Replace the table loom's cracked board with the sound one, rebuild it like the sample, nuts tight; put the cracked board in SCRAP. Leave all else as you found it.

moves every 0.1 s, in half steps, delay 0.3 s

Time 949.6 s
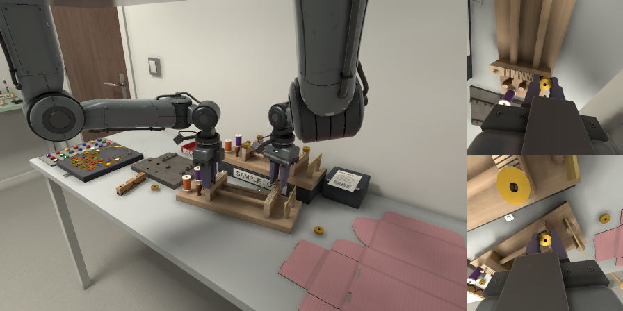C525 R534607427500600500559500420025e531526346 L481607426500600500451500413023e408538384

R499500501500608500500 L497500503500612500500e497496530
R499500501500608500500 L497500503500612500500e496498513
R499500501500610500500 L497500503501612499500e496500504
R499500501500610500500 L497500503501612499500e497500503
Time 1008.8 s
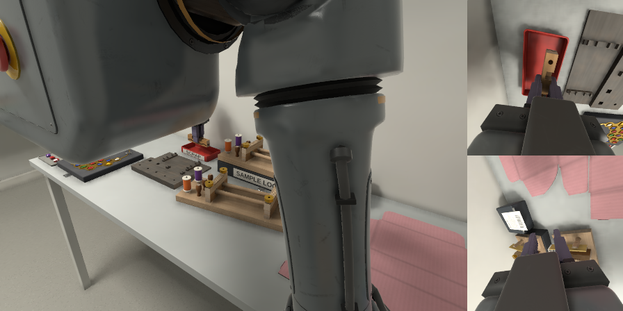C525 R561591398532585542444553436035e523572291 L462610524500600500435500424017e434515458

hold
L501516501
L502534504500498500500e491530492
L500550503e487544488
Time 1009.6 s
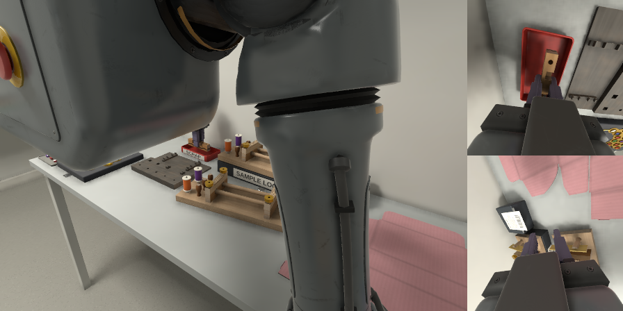C525 R561591398532585542444553436035e524573291 L462617525500600500436500423017e432520456

hold
L500502500
hold
hold
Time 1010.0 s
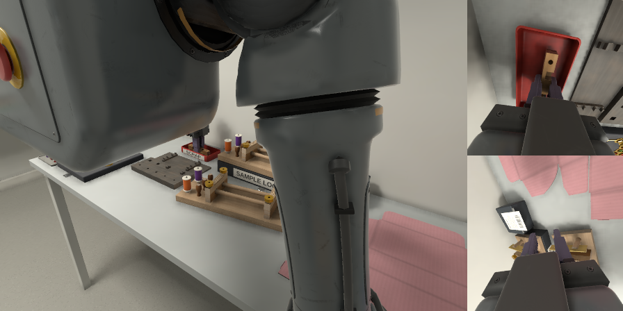C525 R561591398532585542444553436035e524573291 L462623525500600500436500423017e431526454

L500502500500500500513
hold
hold
hold
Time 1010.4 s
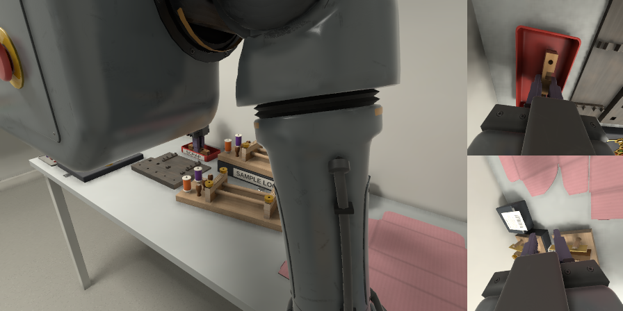C525 R561591398532585542444553436035e524573291 L462623525500600500436500423017e431526454

L500498500
L501482501e489510498
L500460500e476518497
L496430496e466514499
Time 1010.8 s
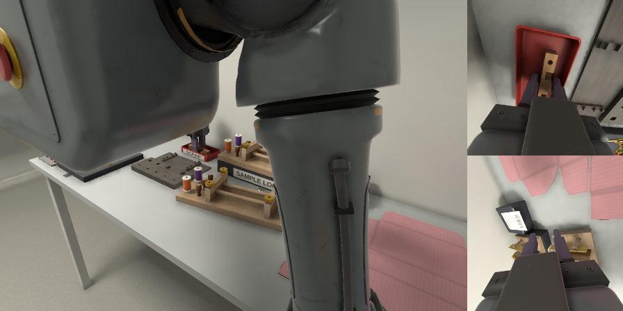C525 R561591398532585542444553436035e524573291 L462623525500600500436500423030e432526454

L493412493500500500520
L490434488
L486470479e483522492
L483486474e487528488
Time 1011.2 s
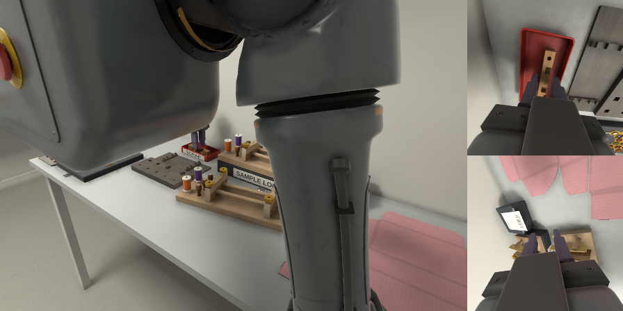C525 R561591398532585542444553436035e524573291 L462614524500600500436500423030e427529454

L485486475e492524488
L485484481e497518489
L494482483501502499500e513530477
L491484481500500500500e536552457
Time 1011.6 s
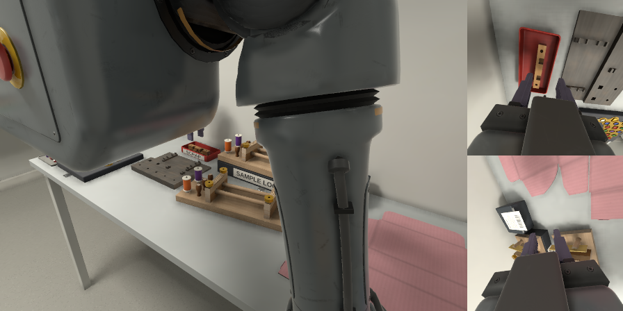C525 R561591398532585542444553436035e524573291 L459605521500600501436501423050e422533452

L479488470e558562439
L467492459e569558430
L462492452e560560419
L462490452e535562413
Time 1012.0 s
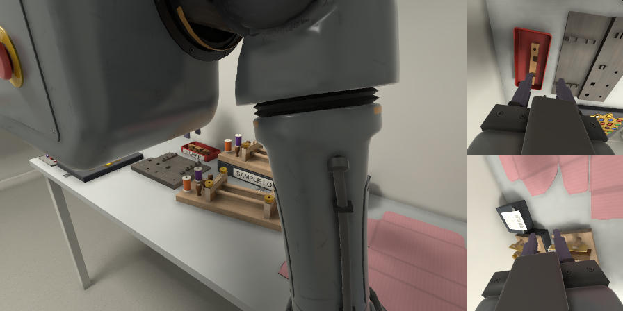C525 R561591398532585542444553436035e524573291 L456600517501600501435502424050e425541446

L470488456499500501500e511554426
L477488466e497540443
L489490482e496522469
L497496494
